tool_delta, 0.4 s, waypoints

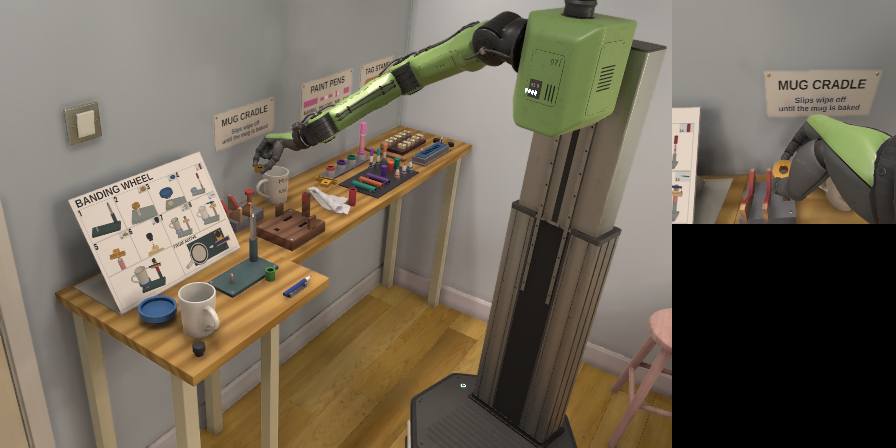R -181 708 1655, -53 81 -26, -60 -14 79, 15, tips 15 26 124, 15 68 125, 7 45 63, -10 43 55. Base. Camera 892, 2 47 88, 100 -5 0

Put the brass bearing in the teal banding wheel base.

R562504464472501547486t501515496i502485496m500500500r500500500 B500500500
